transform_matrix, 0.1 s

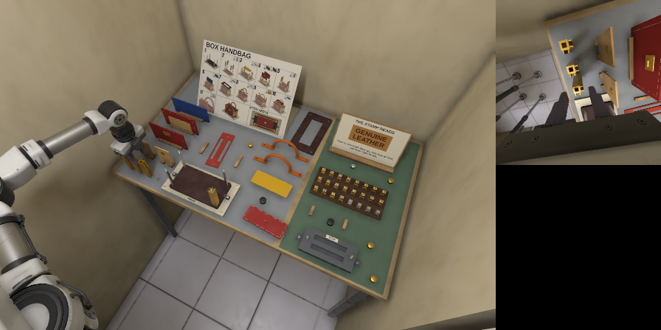R 662 374 131, 0 1 -100, 98 20 1, 38. Base. Camera 451 -348 1007, 40 37 -84, 63 -78 -4
matrix: -0.201 0.979 0.005 0.662 0.979 0.201 0.007 0.374 0.006 0.006 -1.000 0.131; gripper: 0.038
base: 0.000 0.000 0.000

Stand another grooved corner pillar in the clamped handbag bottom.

matrix: -0.201 0.980 0.005 0.662 0.980 0.201 0.007 0.374 0.006 0.006 -1.000 0.124
